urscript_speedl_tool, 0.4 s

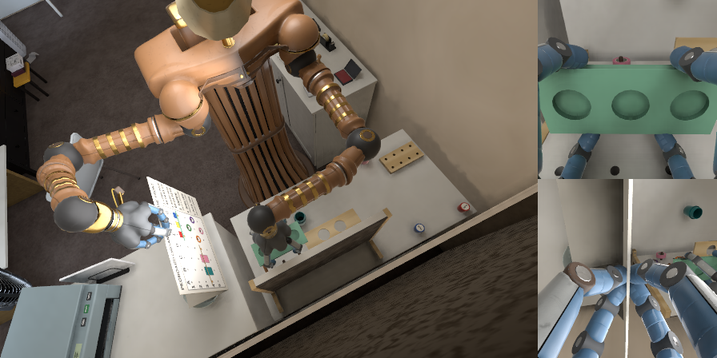R -474 790 209, 19 98 10, 93 -15 -33, 3, tips 0 -11 178, 12 0 178, 0 12 179, -11 -1 178. L -138 1026 200, 3 100 -5, 33 4 94, 121, tips 0 72 179, 70 3 179, -3 -68 179, -68 -4 178. Base. Camera 2141, -15 90 41, 99 17 0

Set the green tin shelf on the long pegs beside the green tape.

speedl(in_tool([0.002, 0.001, 0.000, 0.00, 0.00, 0.00]), a=5) # right
rq_move(255) # right
set_thumb([0.000, 0.000, 0.000]) # right
set_index([0.000, 0.000, 0.000]) # right
set_middle([0.000, 0.000, 0.000]) # right
set_ring([0.000, 0.000, 0.000]) # right
speedl(in_tool([0.020, -0.033, 0.018, -0.01, 0.00, -0.01]), a=5) # left
rq_move(118) # left
set_thumb([0.000, 0.000, 0.000]) # left
set_index([0.000, 0.000, 0.000]) # left
set_middle([0.000, 0.000, 0.000]) # left
set_ring([0.000, 0.000, 0.000]) # left
set_base([0.000, 0.000, 0.000])
